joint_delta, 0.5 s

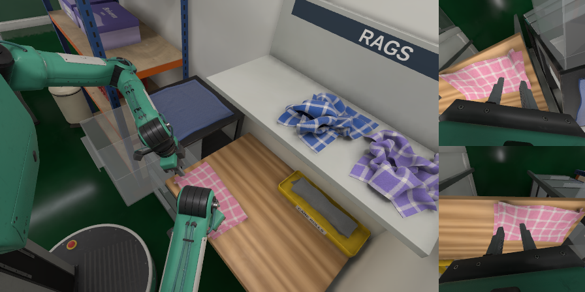R joints 37 31 -52 116 42 -94 28, 530 -105 894, 26 17 -95, -53 85 0, 32. L joints 56 36 -80 122 42 -89 65, 491 98 892, 34 -5 -94, 27 96 5, 32. Torso joints 691. Base. Camera 400 -368 1575, 29 59 -76, 94 -34 9

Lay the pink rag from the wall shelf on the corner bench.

L554501479453591527263500 B500500500
